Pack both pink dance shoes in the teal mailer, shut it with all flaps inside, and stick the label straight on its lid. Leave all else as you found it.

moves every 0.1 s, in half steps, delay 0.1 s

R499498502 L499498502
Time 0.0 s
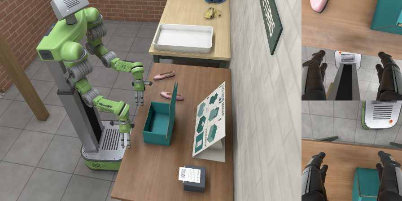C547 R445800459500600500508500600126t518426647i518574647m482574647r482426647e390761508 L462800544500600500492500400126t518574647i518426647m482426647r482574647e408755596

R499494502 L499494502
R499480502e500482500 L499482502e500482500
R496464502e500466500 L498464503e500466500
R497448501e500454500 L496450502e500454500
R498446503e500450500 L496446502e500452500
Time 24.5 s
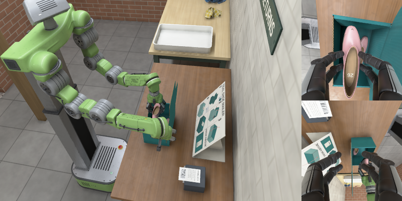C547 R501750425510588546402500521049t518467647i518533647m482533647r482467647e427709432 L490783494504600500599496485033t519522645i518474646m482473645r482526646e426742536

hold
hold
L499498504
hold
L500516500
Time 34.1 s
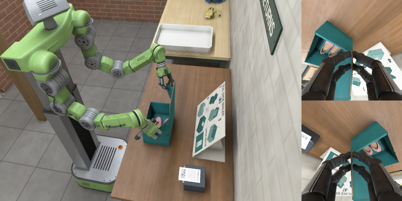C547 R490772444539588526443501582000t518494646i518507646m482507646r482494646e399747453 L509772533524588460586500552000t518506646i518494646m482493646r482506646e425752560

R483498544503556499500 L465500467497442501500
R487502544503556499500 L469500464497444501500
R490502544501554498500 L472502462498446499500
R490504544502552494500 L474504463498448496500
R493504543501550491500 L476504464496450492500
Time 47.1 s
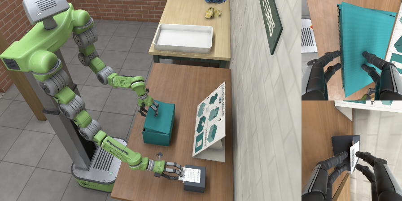C547 R520805399594530484530405495017t518484646i518517646m482517646r482482646e397763447 L480787493520598496596480480056t518535646i518463647m482464647r482536646e409748544

R499496502t500503499i500496499m500496499r500504499 L491514503504500522500t500509500i500493500r500514500
Rt500497501i500503501m500503501r500499501 L491520503r500511500
Rt500498501i500502501m500502501r500500501 L492522504
L495518504
L499512502r500502501
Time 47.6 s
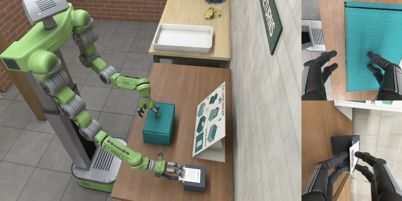C547 R520805399594530484530405495015t518484646i518515646m482515646r482484646e398762447 L478792494507600498598493479075t518546646i518455647m482455646r482551646e414746541

L501508503r500500501
Lr500499501
Lr500498501
Lr500497501
Lr500496501
L499504502
Lr500495500
Lr500494500
hold
Lr500493500
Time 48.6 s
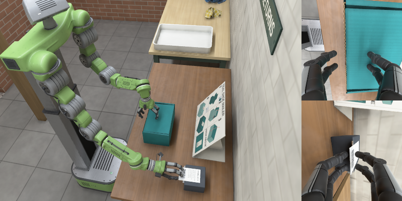C547 R520805399594530484530405495016t518484647i518516647m482516646r482484646e398762447 L478793494507600498598492479075t518546646i518455647m482455646r482549646e414746542

hold
R498498503 Lr500492500
Lr500492501
Rt500506500i500495500m500495500r500505500 L507484507500500500500r500492501
L523452513501500498500r500491501
Rt500506500i500495500r500505500 L549434524499500494500r500498500
Rt500506500i500495500m500495500r500505500 L574446533498500492500r500503500
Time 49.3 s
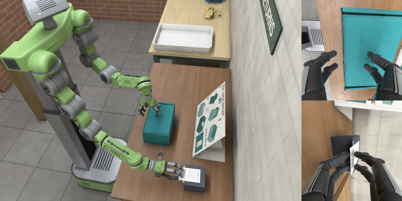C547 R520806399594530484530405495007t518489647i518512647m482512647r482487647e398762447 L482787495508600498598491480075t518546646i518455647m482455646r482541647e415745541

Rt500505500i500495500m500495500r500505500 L589462540498500489500
Rt500505500i500495500m500495500r500505500 L595468542498500489500r500504500
Ri500495500m500495500r500505500 L596468543498500489500
Rt500504498i500495498m500496498r500504498 L595468542498500489500
Rt500508495i500489494m500490494r500509495 L573474532498500489500
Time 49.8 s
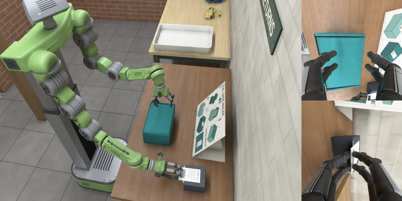C547 R520806399594530484530405495000t518493648i518508648m482508647r482493647e398762447 L506777505516599496596483480075t518546646i518455647m482455646r482545647e428738541

Rt500512493i500483491m500484491r500514492 L535486516
R499498502t500512494
Rm500485493 L496498502
hold
R485492504
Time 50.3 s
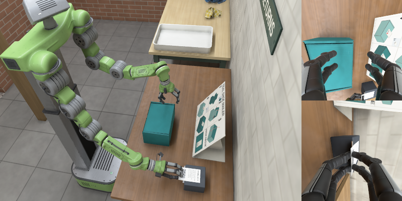C547 R520805399594530484530405495000t518495646i518507646m482507646r482495645e398762447 L513775508520598496596480480075t518546646i518455647m482455646r482545647e433736541

R463480511
R451464530
R460438553500502500500
R476424571
R489422581
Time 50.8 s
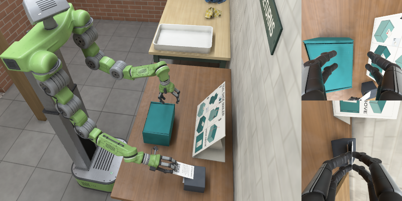C547 R512796406594531483531405495000t518496646i518507646m482506646r482495645e388766453 L513775508520598496596479480075t518546646i518455647m482455646r482545647e433736542

R494426585
R492432591
R481444596500502500500
R471460601
R464476604
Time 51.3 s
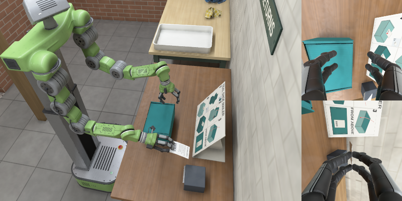C547 R509780429593532482531405495000t518496646i518507646m482506646r482495645e378768462 L513775508520598496596480480075t518546646i518455647m482455646r482545647e433736541

R460490606
R459496605501500498500
R459498605
R459500605
R457500604501502498500
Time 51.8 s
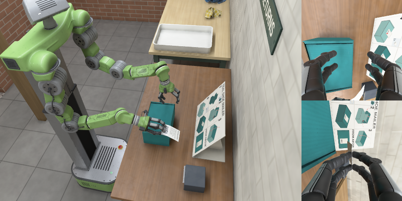C547 R498778457593531482531405494000t518496646i518507646m482506646r482495645e364768465 L513775508520598496596479480075t518546646i518455647m482455646r482545647e433736541

R456500605
R457500604
R457500604500500500500
R459500605
R467500581
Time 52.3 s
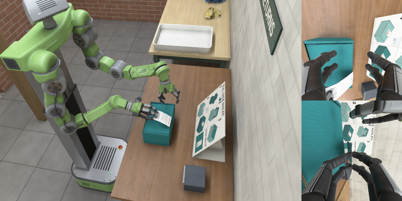C547 R487778484593530480530405494000t518496646i518507646m482506646r482495645e360768462 L513775508520598496596479480075t518546646i518455647m482455646r482545647e433736541

R484500542i500484492r500511495
hold
hold
R498500499500500500500
hold
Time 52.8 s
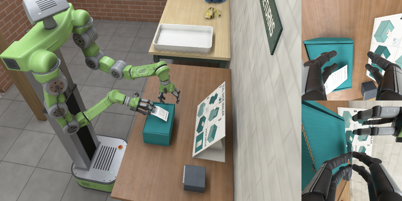C547 R484778492593531480530405494000t518496646i518507646m482506646r482495645e362768461 L513775508520598495596479480075t518546646i518455647m482455646r482545647e433736541

hold
R497510501501500506500 L500506464
R497518501502500511500 L501516426501500503500
R498522499505500518500 L502520407502500504500
R498520499504500522500 L503522410501500503500
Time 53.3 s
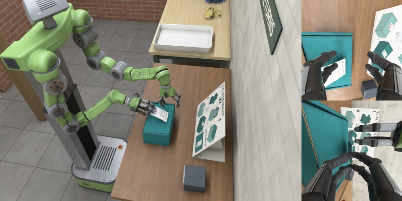C547 R484780492591536481535407493000t518496646i518507646m482506646r482495645e362768462 L513777499519598496596481480075t518546646i518455647m482455646r482545647e435735538

R500516500504500519500 L500532428499500502500
R501512503502500511500 L498542453
R499508502501500506500 L498544477
L499538494
L497532501
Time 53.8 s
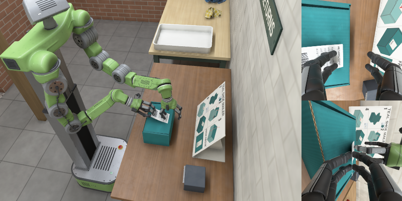C547 R484784492587547482546412490000t518496646i518507646m482506646r482495645e365768463 L514787485517599497596483480075t518546646i518455647m482455646r482545647e439734529

L496524502
L496520502
L498516503500500500500
L499516502m500498501
hold
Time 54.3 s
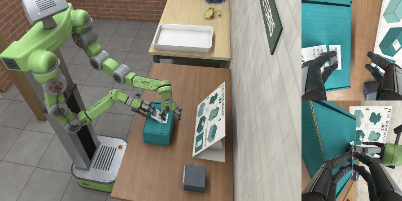C547 R484785492586547482546412490000t518496646i518507646m482506646r482495645e365768464 L514789485516599496597483480075t518546646i518454646m482456646r482545647e439734529

Rt500508497i500487494m500489495r500508497
R496498502t500503499i500496498m500496498r500503499 Lm500498501
R494498501t500499500i500501500m500501500r500499500
R494498501t500499500i500501500r500499500
R493498503t500498500i500502500m500502500r500498500 Li500501502
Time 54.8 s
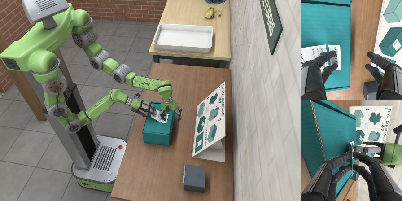C547 R484784492586547482546412490000t518494647i518508647m482507646r482493646e365768463 L514789485516599496597484480076t518546646i518454646m482455646r482545647e440734529

R493498503t500498499i500503500m500503500r500498499
R493498503t500494499i500506500m500506500r500495499 Lm500497501
R493498503t500488498i500511500m500512500r500488499
R492496502t500486498i500510500r500486499
Rt500489498i500508500m500508501r500487499 Li500502501
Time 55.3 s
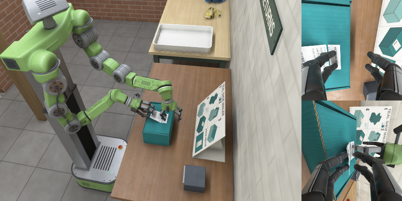C547 R483785492587547481546412490018t518482647i518515646m482515646r482483646e364768463 L514789485516599497597484480076t518546646i518454647m482455647r482545647e440734529

R492498502r500491499
R491498503t500498499i500498499m500499500r500498499
R491498503t500506499i500491498m500493498r500510498
R491498503t500512498i500485495m500486495r500518496 Li500503501
Rt500514497i500484494m500485494r500520494
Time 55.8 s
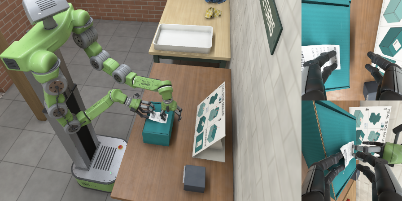C547 R482784492587546481545411490025t518475646i518516645m482517646r482476646e364768463 L514789485515599496597484480076t518546646i518454647m482454647r482545647e440734529

R491498503i500489496m500489496r500515495
Ri500495499m500495499r500509497
Rt500502500i500501502m500501502r500503499 Lm500500501
R491496503t500500501i500504504m500504504r500500501
Ri500505503m500505503r500498501 Li500504501m500501501
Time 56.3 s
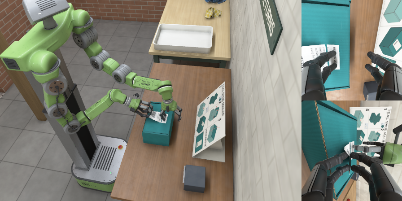C547 R482784492587546482545411490004t518484645i518504642m482505642r482487645e363768462 L514789485515599496597484480076t518546646i518453647m482453647r482545647e440734529

R492498502i500504502m500504502
R492498502t500501500i500503501m500503501r500501500
Ri500502501m500502501r500501500 Lm500501500
R493498503t501499501i500510502m500509502r500496501
R493500503t501496500i500512502m500511502r500493501 Lm500502500
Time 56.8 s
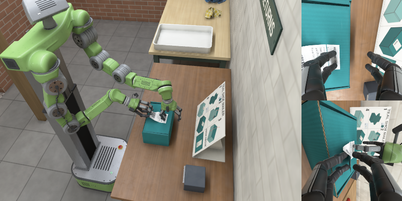C547 R480784492587546481545411490011t518482647i518509645m482510645r482486646e363768462 L514789485515599496597484480076t518546646i518454647m482454647r482545647e440734529

R493500503t501496500 Li500504501
R493500503t500497499
hold
Rt500500499m500501500
Rt500501500
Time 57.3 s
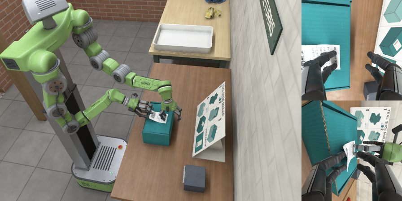C547 R479784493587546481545411490027t518478646i518521647m482520647r482479647e362768462 L514789485515599497597484480075t518546646i518455646m482454646r482545647e440734528

Lm500502501
hold
hold
hold
R503502499 Li500503501
hold
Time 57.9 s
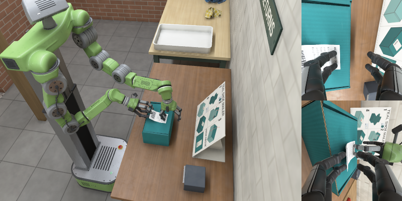C547 R479784493587547482546411490026t518479647i518521647m482521647r482479647e362768462 L513789485515599496597484480075t518546646i518455647m482454647r482545647e440734529

hold
hold
Rt500495500i500506500m500506500r500495500
R497500501t500489500i500511500m500511500r500489500
Rt500484500i500516500m500516500r500484500
R494500501t500483500i500518500m500518500r500482500
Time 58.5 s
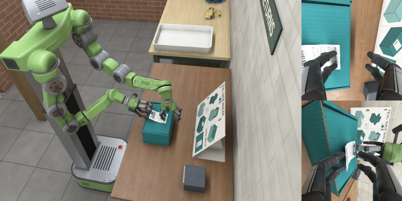C547 R479784493587547482546412490035t518474647i518525647m482525647r482475647e362768462 L513789485515599496597484480075t518546646i518455647m482454647r482545647e440734529

R493502503
R486502500r500489500 L498514503
R462494484499500504500t500495500r500489500 L495496504i500502501
R435486468500500507500r500489499 L487478505m500502500
R419478460501500506500t500495500r500491499 L458476508
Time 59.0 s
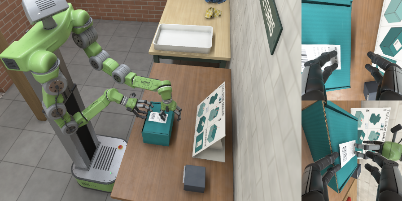C547 R475783492586547482546412490066t518460647i518542647m482542647r482460647e359768459 L513789485515599497597484480073t518546646i518457647m482456647r482545647e439734529

R414472459501500506500t500499500r500499500 L432490512i500498499m500499499
R414470459501500506500r500503500 L442516511
R422474462501500506500t500501500e444478450 L471532507m500498500
R452486475e465486469 L493530503e496504502
R485496490e489496488 L502512501
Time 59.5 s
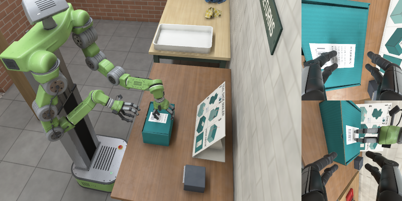C547 R454777481584552483551415489071t518456647i518543647m482543647r482456646e343762446 L503789487518598496596482480075t518546646i518455646m482455646r482545647e430741533

L498496503
L489478505i500499501
L466476508m500499500
L442490511
L449516511
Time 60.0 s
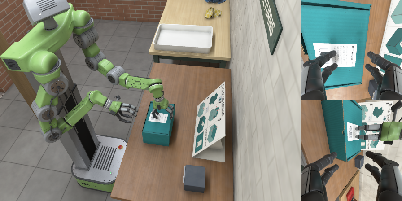C547 R453777480583553483552415489070t518457647i518543647m482543647r482457646e341762445 L500787488517598496596483480076t518546646i518454647m482455647r482545647e427740534

L474532507
L493530503
L501512503
L499486504
L497458515499500497500
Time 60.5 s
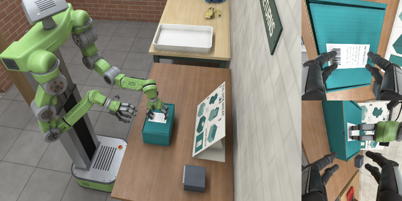C547 R452777480583553483552415489070t518457647i518543647m482543647r482457646e341761445 L493790489517599496596483480075t518546646i518455646m482455646r482545647e423744536

L487440544498500492500
L474444579498500489500
L466452600497500486500
L465456606497498483500
L466462607498498484500
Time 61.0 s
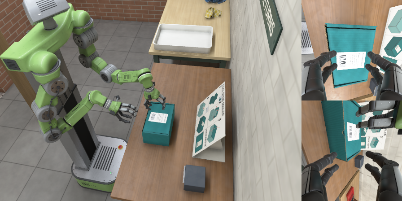C547 R452777480583553483552415489070t518457647i518543647m482543647r482457646e341761444 L490778503524597494595475480076t518546646i518454647m482454646r482545647e414745545

L471466601499500487500
L482478563500500493500
L493490524
hold
hold
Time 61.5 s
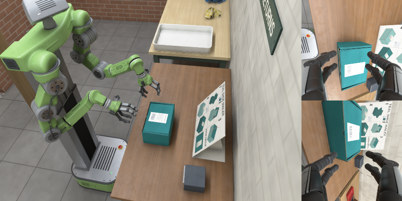C547 R452777480583553483552415489070t518457647i518543647m482543647r482457646e341762445 L484771522534594492592465481076t518546646i518454647m482454646r482545647e401747556

hold
hold
R496498502 L498502503
R493498503
hold
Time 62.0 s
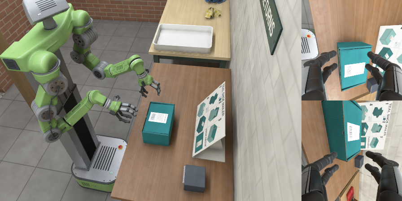C547 R452777480583553483552415489070t518457647i518543647m482543647r482457646e341761444 L484771522533594493592466481076t518546646i518454647m482454646r482545647e401747556

hold
hold
hold
hold
hold
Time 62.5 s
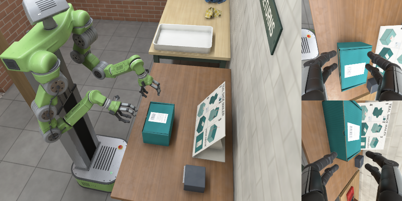C547 R452777480583553483552415489070t518457647i518543647m482543647r482457646e341761444 L484771522533594493592466481076t518546646i518454647m482454646r482545647e401747556

hold
hold
hold
hold
hold
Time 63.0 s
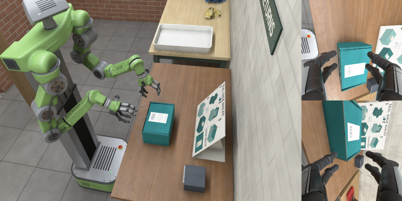C547 R452777480583553483552415489070t518457647i518543647m482543647r482457646e341761444 L484771522533594493592466481076t518546646i518454647m482454646r482545647e401747556

done
